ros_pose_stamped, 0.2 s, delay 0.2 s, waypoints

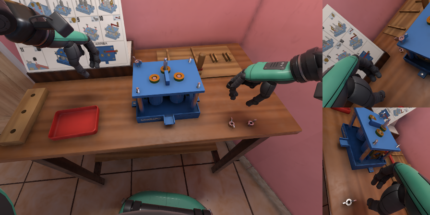R 432 -194 935, 1 3 -100, 55 83 3, 29, tips 15 25 125, 24 69 125, 6 69 125, -10 40 66, -21 39 59. L 456 261 992, 0 -1 -100, -99 17 0, 27, tips 15 -26 125, 24 -68 125, 6 -68 125, -10 -40 66, -21 -39 60. Base. Head 6 46. Camera 141 9 1266, 58 8 -81, 11 -99 -2
right_pose: {position: {x: 0.4320, y: -0.1944, z: 0.9352}, orientation: {x: 0.287, y: 0.958, z: 0.014, w: 0.003}}
right_gripper: {position: 0.0288}
right_thumb: {thumb_x: 0.0151, thumb_y: 0.0251, thumb_z: 0.1246}
right_index: {index_x: 0.0239, index_y: 0.0688, index_z: 0.1251}
right_middle: {middle_x: 0.0060, middle_y: 0.0689, middle_z: 0.1250}
right_ring: {ring_x: -0.0100, ring_y: 0.0400, ring_z: 0.0659}
right_little: {little_x: -0.0210, little_y: 0.0389, little_z: 0.0593}
left_pose: {position: {x: 0.4559, y: 0.2611, z: 0.9923}, orientation: {x: 0.646, y: -0.763, z: 0.004, w: 0.004}}
left_gripper: {position: 0.0272}
left_thumb: {thumb_x: 0.0145, thumb_y: -0.0259, thumb_z: 0.1246}
left_index: {index_x: 0.0240, index_y: -0.0681, index_z: 0.1253}
left_middle: {middle_x: 0.0059, middle_y: -0.0681, middle_z: 0.1253}
left_ring: {ring_x: -0.0098, ring_y: -0.0401, ring_z: 0.0663}
left_little: {little_x: -0.0212, little_y: -0.0388, little_z: 0.0595}
base: {forward: 0.0000, left: 0.0000, turn_left: 0.000}
head: {pan: 0.111, tilt: 0.804}

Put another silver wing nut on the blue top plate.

right_pose: {position: {x: 0.4226, y: -0.1959, z: 0.9208}, orientation: {x: 0.137, y: 0.990, z: 0.018, w: 0.001}}
right_gripper: {position: 0.0290}
right_thumb: {thumb_x: 0.0152, thumb_y: 0.0251, thumb_z: 0.1246}
right_index: {index_x: 0.0242, index_y: 0.0693, index_z: 0.1251}
right_middle: {middle_x: 0.0060, middle_y: 0.0688, middle_z: 0.1250}
right_ring: {ring_x: -0.0100, ring_y: 0.0401, ring_z: 0.0659}
right_little: {little_x: -0.0214, little_y: 0.0388, little_z: 0.0598}
left_pose: {position: {x: 0.4564, y: 0.2606, z: 0.9923}, orientation: {x: 0.645, y: -0.764, z: 0.002, w: 0.004}}
left_gripper: {position: 0.0277}
left_thumb: {thumb_x: 0.0147, thumb_y: -0.0261, thumb_z: 0.1246}
left_index: {index_x: 0.0233, index_y: -0.0687, index_z: 0.1253}
left_middle: {middle_x: 0.0059, middle_y: -0.0673, middle_z: 0.1253}
left_ring: {ring_x: -0.0098, ring_y: -0.0402, ring_z: 0.0656}
left_little: {little_x: -0.0210, little_y: -0.0388, little_z: 0.0596}
base: {forward: -0.0001, left: 0.0000, turn_left: -0.001}
